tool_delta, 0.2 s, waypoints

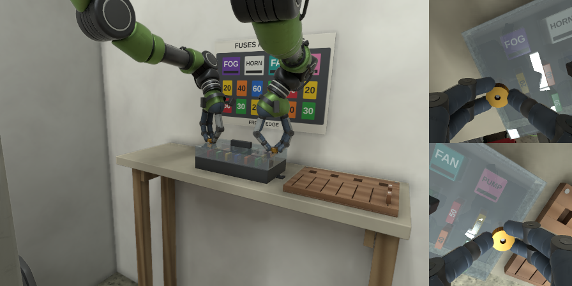R 171 180 777, 7 100 0, 100 -7 1, 12, tips 0 -15 143, 12 12 145, -12 16 146. L -6 180 893, -2 100 6, 50 7 -87, 12, tips 0 15 143, 12 -14 145, -12 -15 145. Base. Camera 1118, 0 22 98, 100 -1 0

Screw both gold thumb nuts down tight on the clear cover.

R499501500500498534488t500527485i500481490m500473486 L499499500500500513488t500473485i500524489m500524488 B500500500
